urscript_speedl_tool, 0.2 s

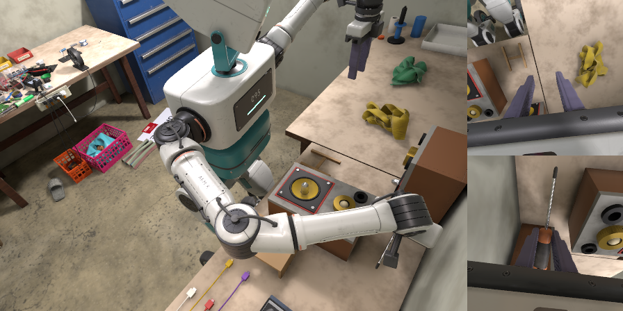R 327 708 379, 30 88 37, -76 -1 65, 26. L 327 534 840, 0 100 -1, 69 1 72, 44. Base. Camera 853, -9 72 69, 99 12 0

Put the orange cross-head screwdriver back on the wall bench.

speedl(in_tool([0.080, -0.016, 0.177, 0.02, 0.93, -0.05]), a=5) # right
rq_move(230) # right
speedl(in_tool([0.012, 0.021, 0.087, 0.00, 0.00, 0.00]), a=5) # left
rq_move(168) # left
set_base([0.000, 0.000, 0.00])
